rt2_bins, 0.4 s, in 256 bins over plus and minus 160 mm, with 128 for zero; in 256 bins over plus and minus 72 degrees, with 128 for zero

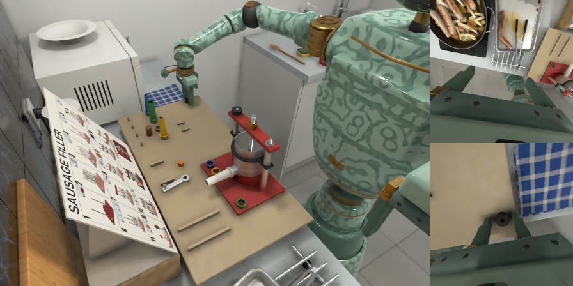R 360 -597 77, 0 0 -100, 0 -100 0, 44. L 477 324 412, 0 0 -100, 0 -100 0, 110. Base. Camera 741 336 730, -35 -65 -67, -88 48 -1

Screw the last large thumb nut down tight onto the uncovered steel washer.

0 128 128 127 127 129 127 245 128 128 128 128 128 128 0 128 128 128
